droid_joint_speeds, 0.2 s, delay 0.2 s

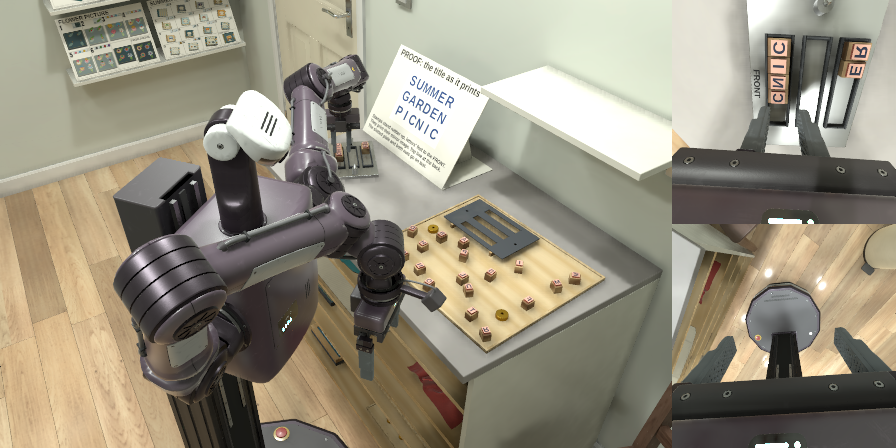R joints 160 21 -114 125 -51 54 -160, 306 -29 229, 0 0 -100, 0 -100 0, 110. L joints 50 126 -108 51 -60 49 -41, -112 781 66, 0 0 -100, 92 40 0, 30. Torso joints 624. Base. Camera 531 -653 1004, -34 71 -62, 92 39 -4

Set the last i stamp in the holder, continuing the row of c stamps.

[0.00, -0.01, 0.01, 0.00, 0.00, 0.00, 0.01, 0.00, -0.19, 0.37, 0.64, 1.12, -0.01, -0.44, -0.04, 0.72, 0.000, 0.000, 0.000, 0.00]
